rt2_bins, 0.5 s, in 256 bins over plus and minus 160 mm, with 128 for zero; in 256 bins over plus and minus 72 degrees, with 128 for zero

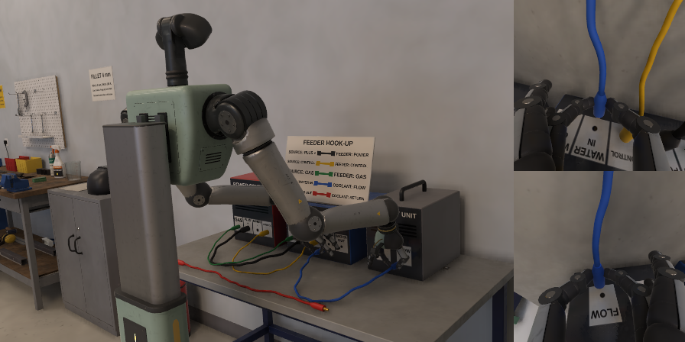R 601 -381 75, 36 7 -93, -1 100 7, 12, tips 0 -17 144, 23 79 145, 0 12 146, -23 77 145. L 604 -58 67, 34 -15 -93, -3 98 -17, 13, tips 0 17 144, 23 -77 146, 0 -13 146, -23 -77 146. Base. Camera -848 -1181 680, 71 69 -16, 69 -72 -7

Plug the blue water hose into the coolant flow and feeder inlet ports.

0 131 129 129 128 127 128 255 128 128 128 128 128 128 128 128 128 128 128 128 130 128 131 128 128 127 254 128 128 128 128 128 128 128 128 128 128 128 128 128 128 128
